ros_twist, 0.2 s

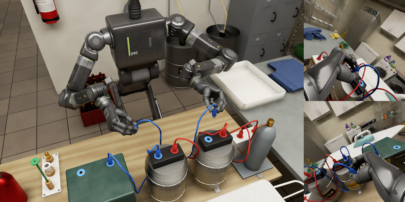R 529 -181 307, 45 76 -47, 87 -49 4, 11, tips 13 32 124, 24 59 125, 6 58 125, -10 43 56, -22 42 51. L 592 136 349, 87 -42 -27, -45 -89 -6, 11, tips 13 -34 124, 24 -59 125, 6 -61 125, -10 -43 56, -22 -42 51. Base. Camera 1150 -304 1002, -71 23 -67, 34 94 -3

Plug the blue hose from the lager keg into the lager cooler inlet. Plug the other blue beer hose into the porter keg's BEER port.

right_twist: {linear: {x: 0.048, y: 0.067, z: 0.038}, angular: {x: 0.34, y: -0.07, z: -0.09}}
right_gripper: {position: 0.000}
right_thumb: {thumb_x: 0.000, thumb_y: 0.000, thumb_z: 0.000}
right_index: {index_x: 0.000, index_y: 0.000, index_z: 0.000}
right_middle: {middle_x: 0.000, middle_y: 0.000, middle_z: 0.000}
right_ring: {ring_x: 0.000, ring_y: 0.000, ring_z: 0.000}
right_little: {little_x: 0.000, little_y: 0.000, little_z: 0.000}
left_twist: {linear: {x: 0.111, y: -0.055, z: -0.031}, angular: {x: -0.14, y: -0.07, z: 0.07}}
left_gripper: {position: 0.000}
left_thumb: {thumb_x: 0.000, thumb_y: 0.000, thumb_z: 0.000}
left_index: {index_x: 0.000, index_y: 0.000, index_z: 0.000}
left_middle: {middle_x: 0.000, middle_y: 0.000, middle_z: 0.000}
left_ring: {ring_x: 0.000, ring_y: 0.000, ring_z: 0.000}
left_little: {little_x: 0.000, little_y: 0.000, little_z: 0.000}
cmd_vel: {linear: {x: 0.000, y: 0.000}, angular: {z: 0.00}}
